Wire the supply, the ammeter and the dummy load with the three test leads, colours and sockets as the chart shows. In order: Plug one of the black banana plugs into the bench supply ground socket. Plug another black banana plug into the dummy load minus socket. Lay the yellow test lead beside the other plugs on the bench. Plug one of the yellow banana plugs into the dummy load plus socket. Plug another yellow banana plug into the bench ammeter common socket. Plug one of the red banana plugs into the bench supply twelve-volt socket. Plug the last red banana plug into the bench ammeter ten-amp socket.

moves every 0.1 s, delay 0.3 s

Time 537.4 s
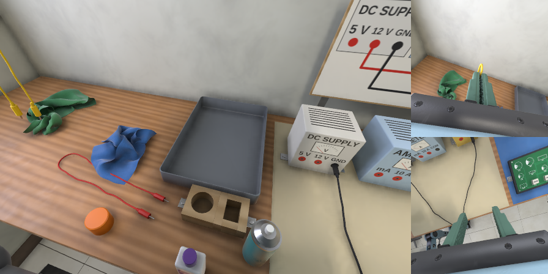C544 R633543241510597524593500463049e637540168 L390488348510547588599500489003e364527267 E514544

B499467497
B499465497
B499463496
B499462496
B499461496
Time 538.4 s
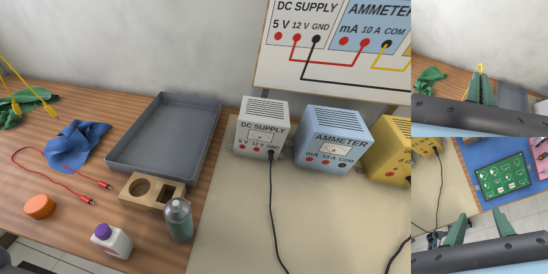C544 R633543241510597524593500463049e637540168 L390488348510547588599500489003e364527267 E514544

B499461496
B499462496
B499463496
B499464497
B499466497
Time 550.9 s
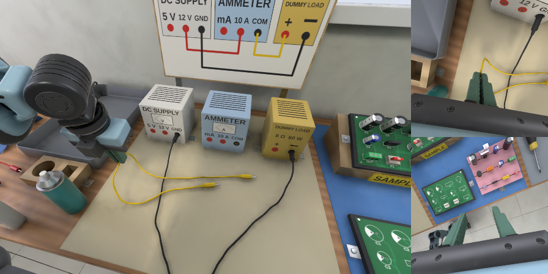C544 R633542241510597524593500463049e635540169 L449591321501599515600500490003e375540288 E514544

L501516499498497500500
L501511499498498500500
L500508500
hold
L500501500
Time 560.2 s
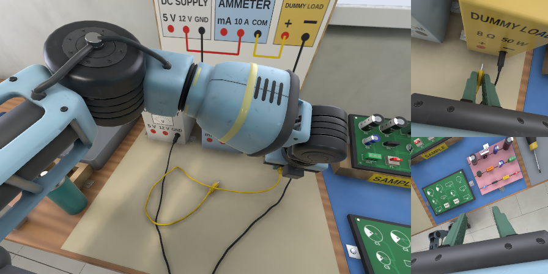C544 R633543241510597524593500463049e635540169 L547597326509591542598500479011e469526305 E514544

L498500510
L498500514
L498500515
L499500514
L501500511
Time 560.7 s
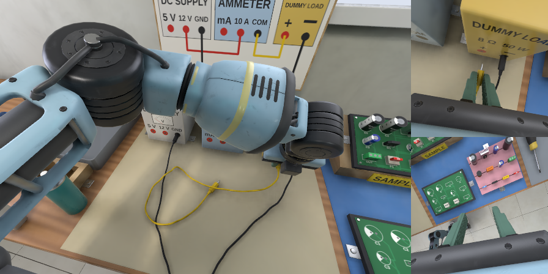C544 R633543241510597524593500463049e635540169 L546597329509591541598500479011e468527305 E514544

L502500508
L502500505
L501500503
hold
hold
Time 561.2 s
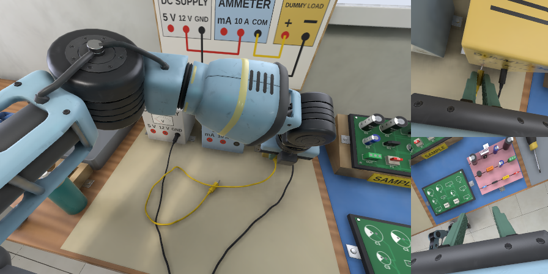C544 R633543241510597524593500463049e635540169 L546597334509591541598500479011e468528306 E514544

L502500506
L503500511
L504500513
L504500515e504501499
L503500512
hold
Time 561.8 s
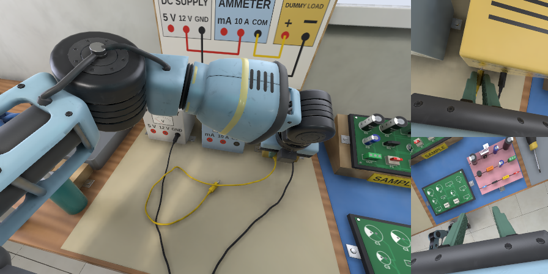C544 R633543241510597524593500463049e635540169 L547597337508591541598500479011e469529306 E514544

L503500512
hold
hold
L503500510
L502500507502500498507
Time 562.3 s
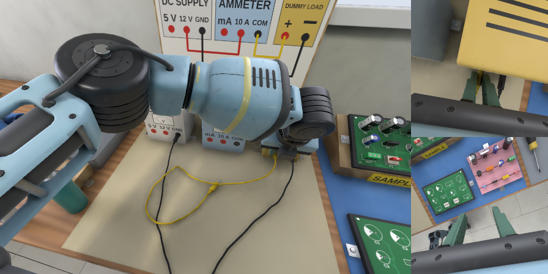C544 R633543241510597524593500463049e635540169 L547597337508592539598501479011e470529306 E514544

L502499504
L501499501502501499514
L501499500
hold
hold
L500498500500500500506
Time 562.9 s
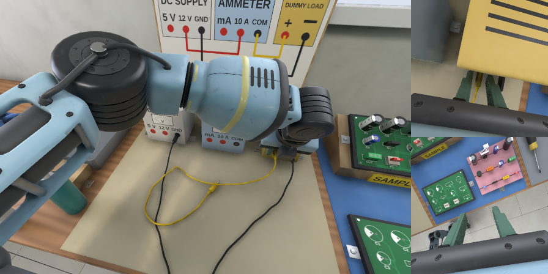C544 R633543241510597524593500463049e635540168 L547597337509591541598500479026e468529305 E514544

L499493499
L497487496
L490479491500502500500
L480475487500506500500e473478505
L464481482500510500500e457476508
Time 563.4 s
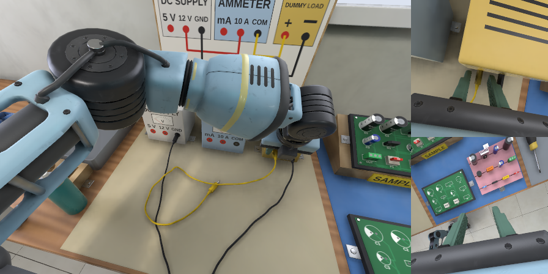C544 R633543241510597524593500463049e635540169 L547594336509591541598500479032e467527305 E514544

L450491477500512500500e445481509
L443497474500513500500e438486507
L442501474500514500500
L446510475500514501500
L453520478499513501500
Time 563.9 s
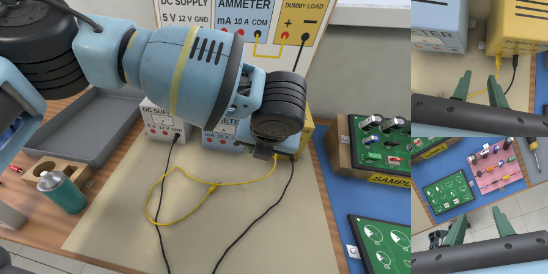C544 R633543241510597524593500463049e635540168 L527586325517590539592500462032e444517309 E514544

L466523484499510500500
L478520490500507500500e478508499
L490512494
L497504498
L500501500499500501500
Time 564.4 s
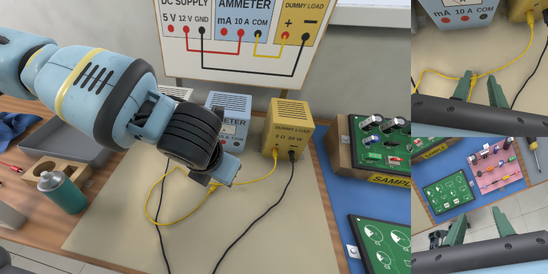C544 R633543241510597524593500463049e635540168 L505594315524590535582500443032e421520309 E514544

hold
hold
L495504494500502500493
L490509488500504500491
L490516488
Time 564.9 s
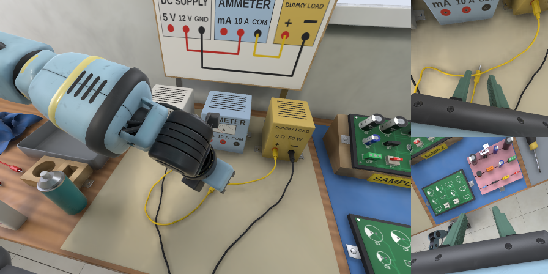C544 R633543241510597524593500463049e635540169 L504595314524591534582500443032e420520309 E514544

L495520493500502500500
L499519499
L502515503
L505508507
L507502509
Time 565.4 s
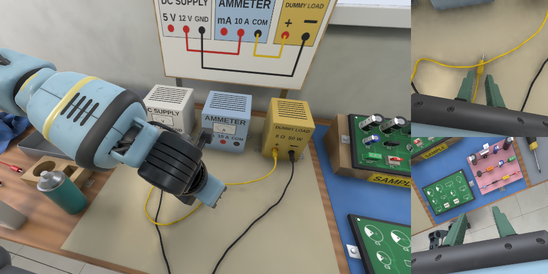C544 R633543241510597524593500463049e635540169 L501603310525591533579500439023e418526310 E514544

L507501508e505498501
L505501505e504499501
Re500501500 L503501503e501500501
Le502499500
hold
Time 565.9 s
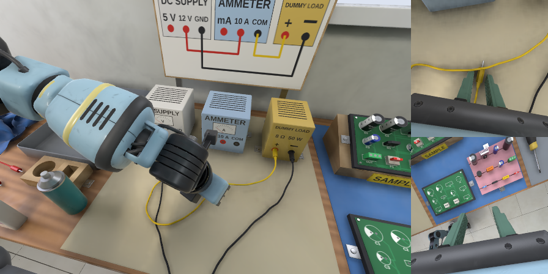C544 R633543241510597524593500463049e635540168 L504606314525591533579500439023e421527311 E514544

hold
L500501500500500499497
L500500500500500500477
L500500500500500500500
hold
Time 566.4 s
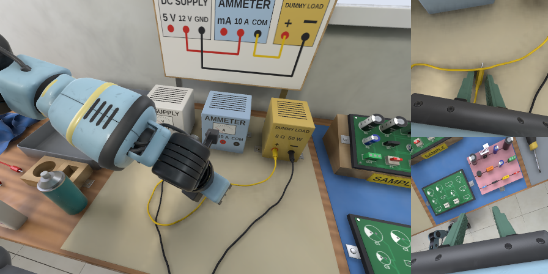C544 R633543241510597524593500463049e635540169 L504606314526591533579500439022e421527311 E514544

hold
hold
L498500498
L495499494
L491497489
L489494486
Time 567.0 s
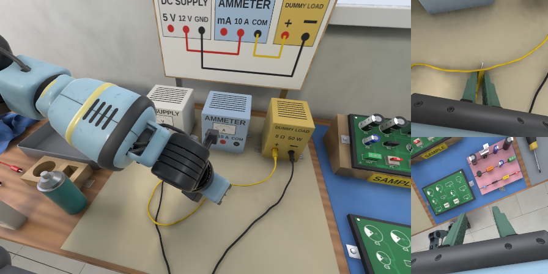C544 R633543241510597524593500463049e635540169 L504605314526591533579500439011e421527311 E514544

L488488485
L490480488500499500500
L498471497500496500500e498479494
L507466508500493500500e505477495
L518469521500489501500e518480498
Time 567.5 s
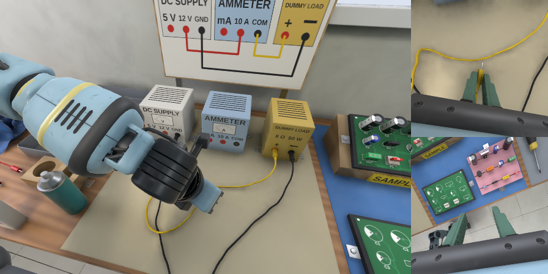C544 R633543241510597524593500463049e635540169 L499600307526591534580500439011e416524309 E514544

L527478532500486501500e528488502
L533492540500484500500e537499505
L535505542500483499500e541507506
L531515538500485500500e541511505
L526520530501487500500
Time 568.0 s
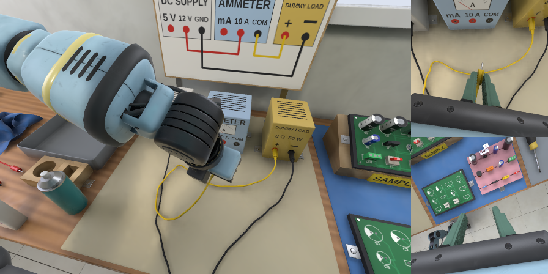C544 R633543241510597524593500463049e635540169 L509587320518591538591500458011e427516309 E514544

L518519520501491499500
L510516512500494499500
L504509506500497500500
hold
hold
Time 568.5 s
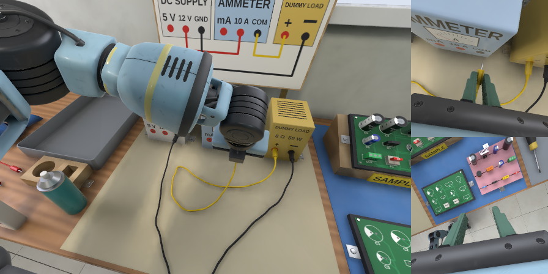C544 R633543241510597524593500463049e635540169 L521596334510591541598500478011e443523311 E514544

hold
L496501502
L493502505
L495502507
L499501509
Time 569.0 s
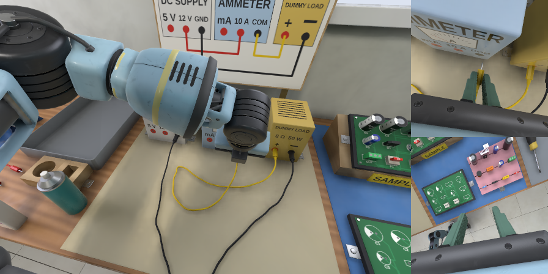C544 R633543241510597524593500463049e635540169 L520596335509591541598500479011e443523311 E514544

L501500509
L502500508
L501500505
hold
hold
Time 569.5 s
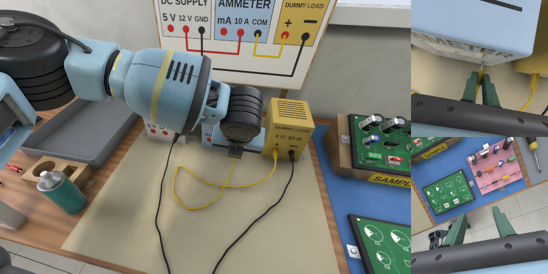C544 R633543241510597524593500463049e635540169 L520597339509591541598500479011e442524311 E514544

L501500506
L502500511
L503500514
L503501515
hold
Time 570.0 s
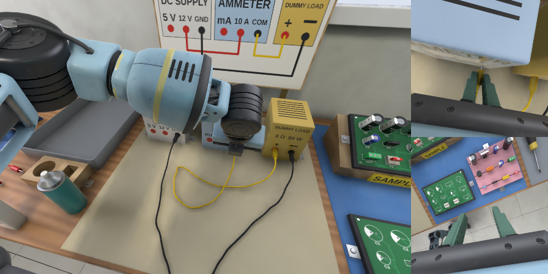C544 R633543241510597524593500463049e635540169 L520597341509591540598500478011e442525312 E514544

L502501512
hold
hold
L501501509e499496499
L501501507503500499506
L500500504
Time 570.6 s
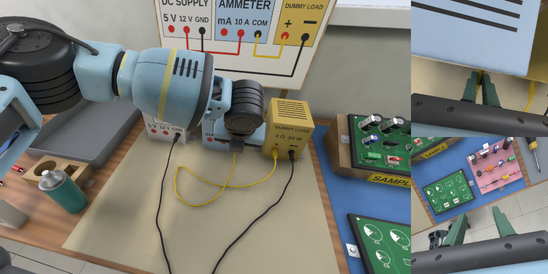C544 R633543241510597524593500463049e635540169 L521597342508592539598500479011e443526312 E514544

L500500501502500499513
L500500500
hold
L499499499
L499498500500500500507
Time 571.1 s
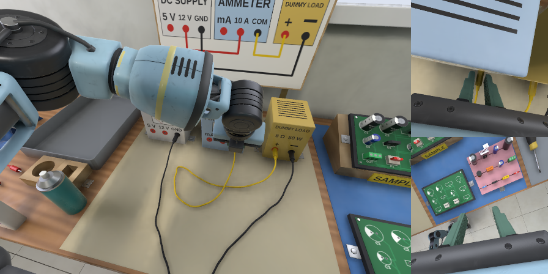C544 R633542241510597524593500463049e635540169 L520596342509591541598500479025e443524311 E514544

L499494499
L498488496500501500500
L490480491500503500500
L480474486500506500500
L466471482500510500500e456480494
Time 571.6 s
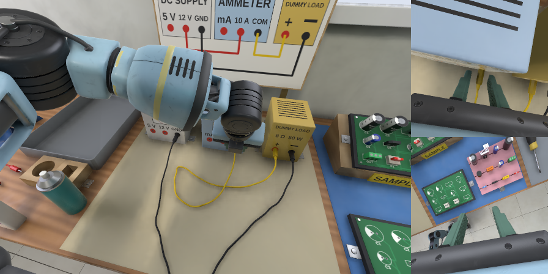C544 R633542241510597524593500463049e635540169 L520595341509591541598500479032e441523311 E514544

L455472478500514500500e442482490
L448475477500516501500e435486485
L445478479500517501500e433494480
L443483486499517501500e429503475
L440490493499517501500e429511469
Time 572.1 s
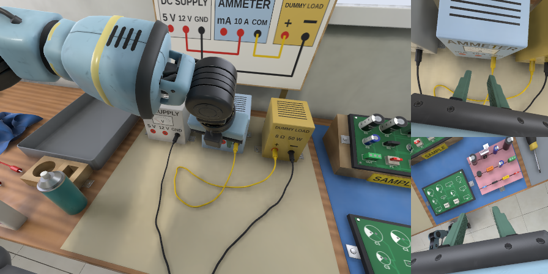C544 R633543241510597524593500463049e635540169 L504581332517590539592500462032e416515306 E514544

L437495499500517500500e432519463
L436498502500517500500e436525458
L436499504499516501500e443526455
L436499504499517501500e452530454
L436498504500517501500e462532456
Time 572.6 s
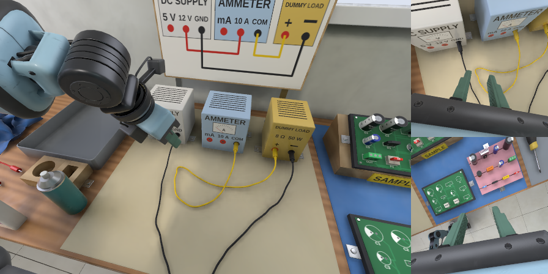C544 R633543241510597524593500463049e635540169 L472574326528590533576500435032e379521288 E514544

L435499504500517501500e469528457
L435499504500517501500
L436499504500517501500
L436499503500517501500
L436499503500517501500
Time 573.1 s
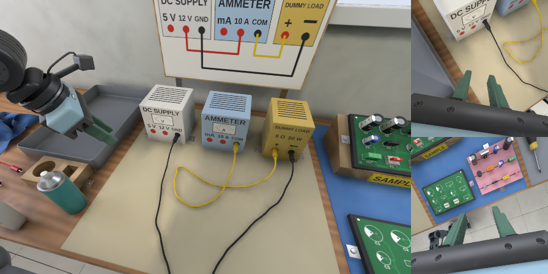C544 R633543241510597524593500463049e635540169 L438574328537590522552500415032e360537264 E514544

L436499503500517501500
L436499504500517501500
L436499504500517501500
L438502503500517501500
L444513502500517501500
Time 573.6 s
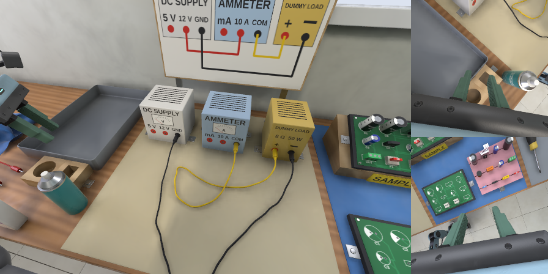C544 R633543241510597524593500463049e635540169 L403573329541590510524500403032e355541253 E514544

L452525501499517501500
L462540500499517501500
L471548499500516501500
L481541499500512501500
L488528500500508501500
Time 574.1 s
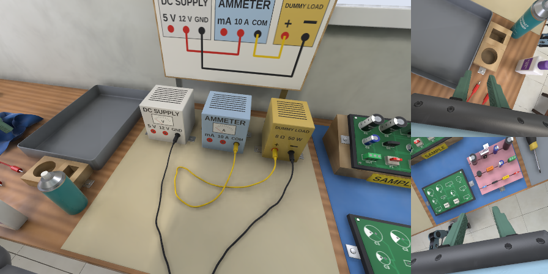C544 R633543241510597524593500463049e635540169 L373580329543590497493500400032e356541256 E514544

L494514500
hold
hold
hold
hold
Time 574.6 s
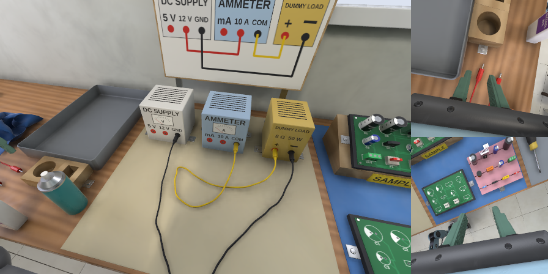C544 R633543241510597524593500463049e635540169 L366596329541591490477500403032e357542259 E514544

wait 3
L501508499500506500496
L502517497500511500494
L502522497500510500500
L500521497500507499500
L500517499
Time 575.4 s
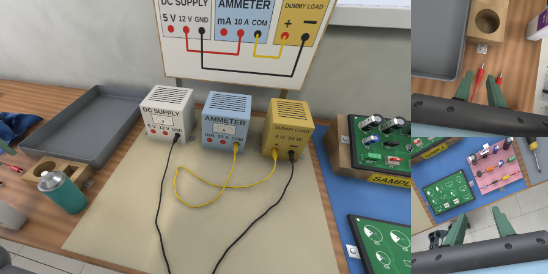C544 R633543241510597524593500463049e635540169 L366599328540591487470500405026e358542261 E514544

L500511500500501500500
hold
L500502500
hold
hold
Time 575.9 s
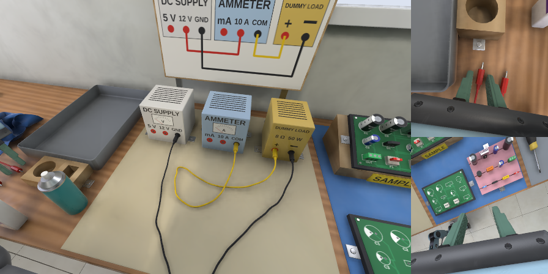C544 R633543241510597524593500463049e635540169 L366606328540590485464500407025e358543262 E514544

L500501499500500500494
L500501499500500500474
hold
L501501500
hold
L501500500
L501497500
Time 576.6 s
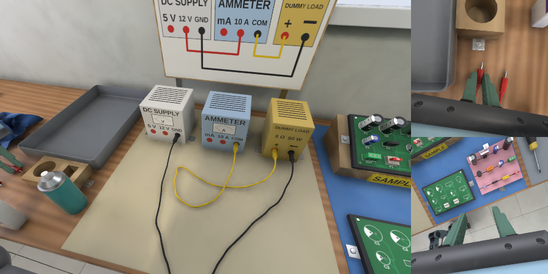C544 R633543241510597524593500463049e635540169 L366606327540590485464500407011e358543262 E514544

L501491500500499500500
L503479502500496500500
L507468504500492500500
L515458507500487500500
L523454509500481500500
L534457511500478500500
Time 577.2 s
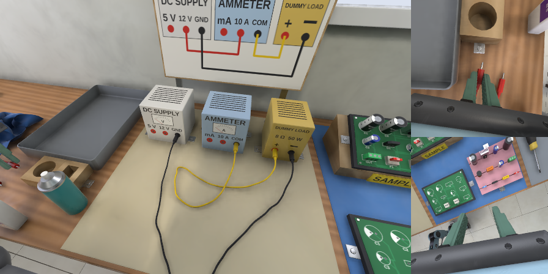C544 R633543241510597524593500463049e635540169 L368598328540591487469500405011e358542260 E514544

L544464511500476500500
L553472512500475500500
L558477511500474499500
L561482510500474499500
L562487508500475499500
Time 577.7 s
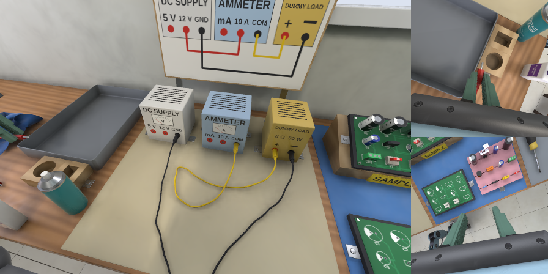C544 R633543241510597524593500463049e635540169 L388577334541591504509501400011e356541257 E514544

L562494505500475500500
Re499500500 L562499502500474500500e508493518
L562503500500474499500e512492523
L562507499500475499500e516489528
L559514500500475499500
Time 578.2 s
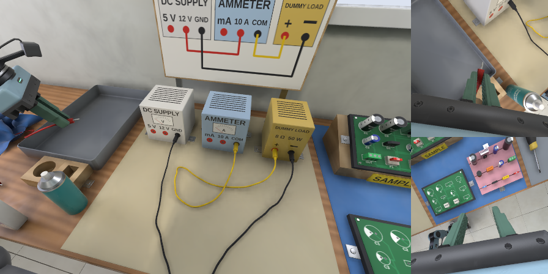C544 R633543241510597524593500463049e635540169 L421572338535591523553501415011e359539264 E514544

L556519504500474499500
L550529508500474499500
L545535512500475499500
L538537513500477499500
L531535513500480499500
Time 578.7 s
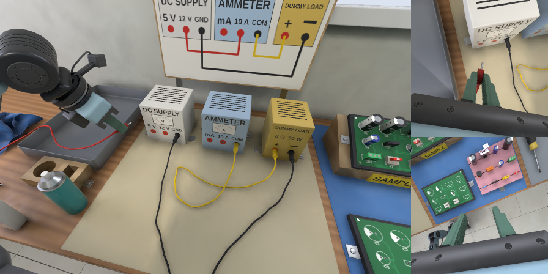C544 R633543241510597524593500463049e635540169 L451581340521591536585501448011e372534284 E514544

L522526510500485499500e528506522
L513517506500491499500e518504513
Re499498498 L506508503501496500500e508501506
hold
L500499500500499500500
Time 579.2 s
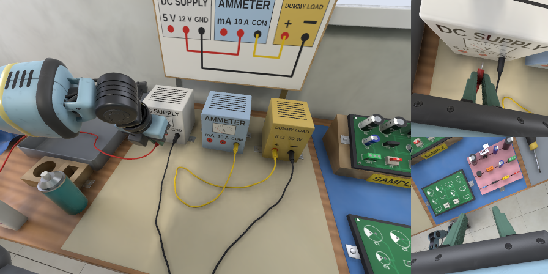C544 R633543241510597524593500463049e635540169 L466596346510591541597500477011e389537299 E514544

hold
hold
hold
hold
L499499500
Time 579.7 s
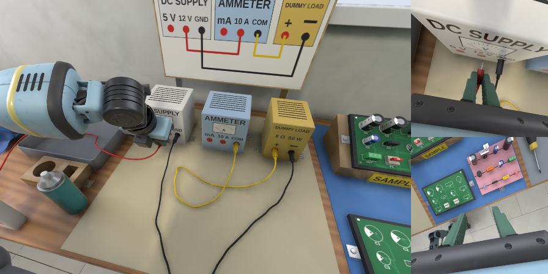C544 R633543241510597524593500463049e635539168 L466597346509591542598500479011e390537299 E514544

hold
L499499500
hold
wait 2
L499501502
L498502504
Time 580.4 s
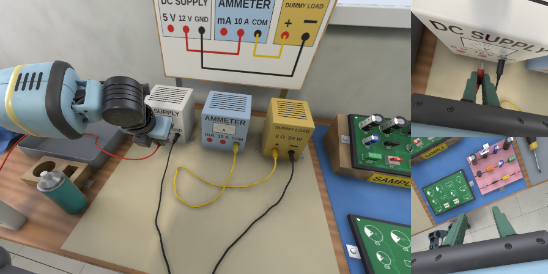C544 R633543241510597524593500463049e635539168 L466597346509591541598500479011e389537299 E514544

L499502507
L501501508
L502501509
L502501508
L501500505
hold
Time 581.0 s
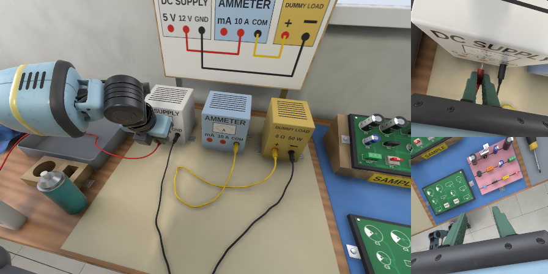C544 R633543241510597524593500463049e635539168 L466597349509591541598500479011e390537300 E514544

hold
hold
L502500508
L503500513
L504500514
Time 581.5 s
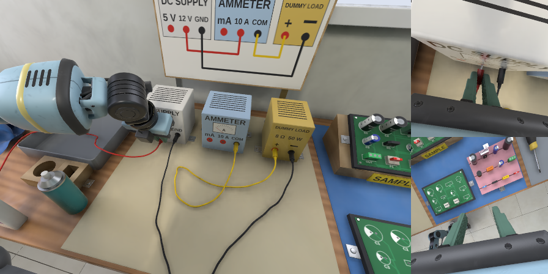C544 R633543241510597524593500463049e635539168 L466597350509591541598500479011e391538300 E514544

L504499518
L504500517
L503500514
hold
hold
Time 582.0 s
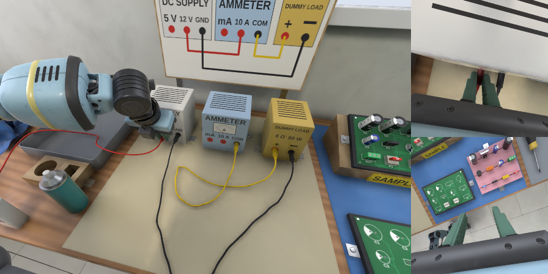C544 R633543241510597524593500463049e635539169 L467597353508592538598500479011e393538302 E514544

L503500510
L502500508504501499505
L501500505
L501499502503501499511
L501499501
L499499497501500499508
L499495496
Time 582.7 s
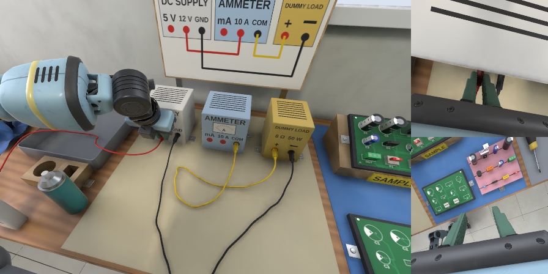C544 R633543241510597524593500463049e635539168 L467597353508591541598500479018e392538302 E514544

L498489496500501500500
L495480493500505500500e490490493
L489473488500510500500e482487487
L480469483500517500500e472489477
L474469480500524501500
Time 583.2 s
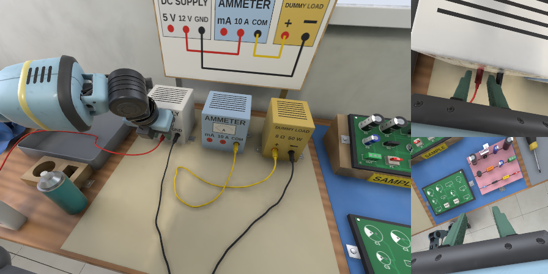C544 R633543241510597524593500463049e635539168 L466594352510591541597500477030e390536299 E514544

L468472479500528501500
L464476481499530500500
L460483486499530500500
L456490490500531500500
L452496493500531501500
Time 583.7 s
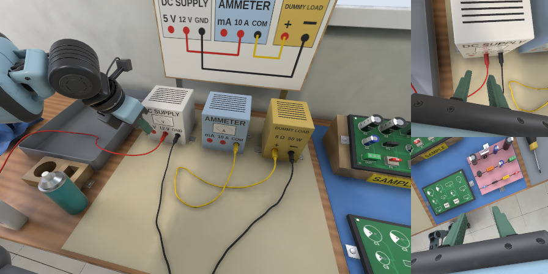C544 R633543241510597524593500463049e635539168 L454579342525590535581500442030e372534283 E514544

L450498495500531501500
L449499495500531501500
L449499495500531500500
L449500494500531500500
L450502493500531501500
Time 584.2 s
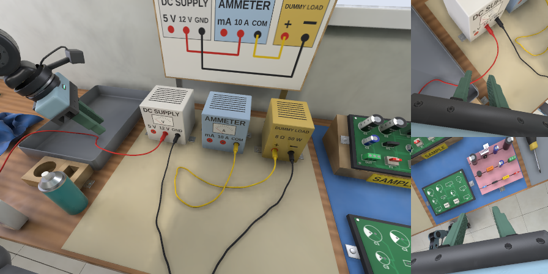C544 R633543241510597524593500463049e635539168 L429575337539590516537500407030e361538268 E514544

L450505489500531501500
L450508486500531501500
L450510485500531501500
L450511484500531501500
L450511484500531501500
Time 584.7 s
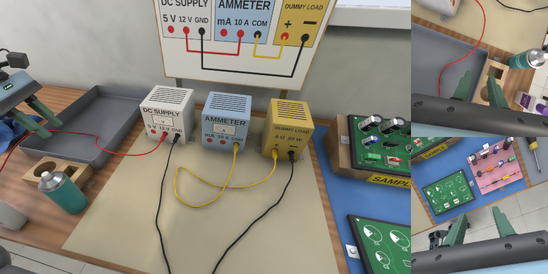C544 R633543241510597524593500463049e635539168 L402576332542590492482500402030e359540263 E514544

L450512483500531501500
L453516483500531501500
L457522482500530501500
L464527482500529501500
L472529483500527501500
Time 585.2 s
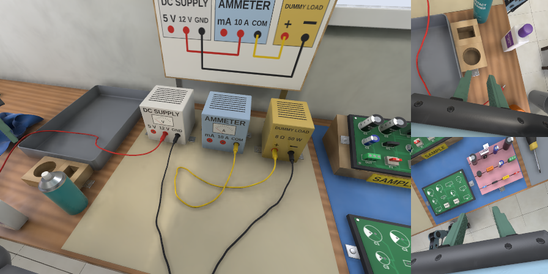C544 R633543241510597524593500463049e635539168 L375582323531591472432501427030e358541263 E514544

L481525487500520500500
L488517491500513500500
L495508496
L499502499500502501500
hold
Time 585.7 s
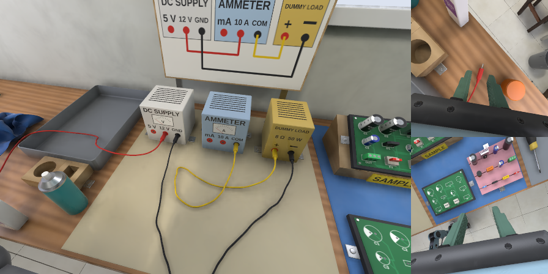C544 R633543241510597524593500463049e635539168 L360595314516591461407501464030e357542260 E514544

hold
hold
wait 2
L501501500
hold
hold
